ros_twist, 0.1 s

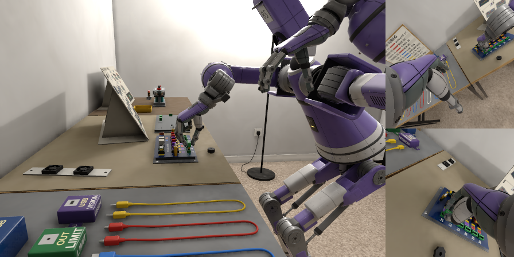R 558 143 52, 0 0 -100, 100 1 0, 8, tips 16 36 124, 23 59 125, 7 58 125, -10 43 56. L 348 367 259, 0 0 -100, -100 0 0, 96, tips 15 12 123, 21 -106 124, 4 -106 125, -13 -107 122. Base. Camera 633 942 317, -10 -96 -26, -99 10 1

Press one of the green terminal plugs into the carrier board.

right_twist: {linear: {x: 0.000, y: -0.005, z: -0.020}, angular: {x: 0.00, y: 0.00, z: 0.00}}
right_gripper: {position: 0.000}
right_thumb: {thumb_x: 0.006, thumb_y: 0.049, thumb_z: -0.019}
right_index: {index_x: -0.001, index_y: -0.026, index_z: -0.007}
right_middle: {middle_x: -0.003, middle_y: -0.031, middle_z: -0.014}
right_ring: {ring_x: 0.000, ring_y: 0.000, ring_z: 0.000}
left_twist: {linear: {x: 0.000, y: 0.000, z: 0.000}, angular: {x: 0.00, y: 0.00, z: 0.00}}
left_gripper: {position: 0.096}
left_thumb: {thumb_x: 0.000, thumb_y: 0.000, thumb_z: 0.000}
left_index: {index_x: 0.000, index_y: 0.000, index_z: 0.000}
left_middle: {middle_x: 0.000, middle_y: 0.000, middle_z: 0.000}
left_ring: {ring_x: 0.000, ring_y: 0.000, ring_z: 0.000}
cmd_vel: {linear: {x: 0.000, y: 0.000}, angular: {z: 0.00}}
